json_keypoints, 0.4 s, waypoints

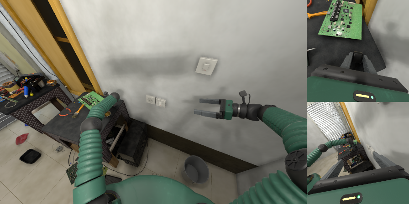R 511 -204 323, 38 86 -33, 88 -45 -16, 110. L 743 481 14, 39 50 -77, 78 -62 0, 38. Base. Head 6 46. Camera 114 8 740, 69 7 -72, 10 -100 0
{"right": {"points": [465.0, -307.9, 363.0, 453.8, -175.1, 333.6, 567.8, -233.9, 312.3]}, "left": {"points": [695.9, 421.2, 106.6, 765.7, 462.8, 13.6, 720.3, 498.6, 13.6]}, "base": [0.0, 0.0, 0.000], "head": [0.100, 0.800]}

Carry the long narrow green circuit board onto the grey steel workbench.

{"right": {"points": [460.1, -309.3, 363.0, 472.1, -187.4, 325.4, 548.4, -232.7, 310.5]}, "left": {"points": [696.1, 421.1, 108.5, 773.1, 457.1, 15.7, 713.6, 504.1, 15.5]}}
